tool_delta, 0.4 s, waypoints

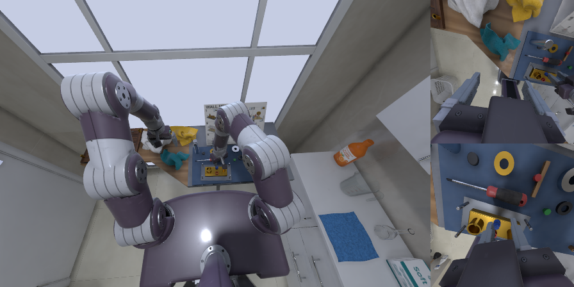R 20 829 386, -2 100 1, 87 1 49, 37. L -256 631 398, 0 100 0, 100 0 8, 94. Base. Camera 920, 0 84 54, 100 0 0

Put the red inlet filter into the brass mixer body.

R575596509499499550500 L501501500500500500500 B500500500
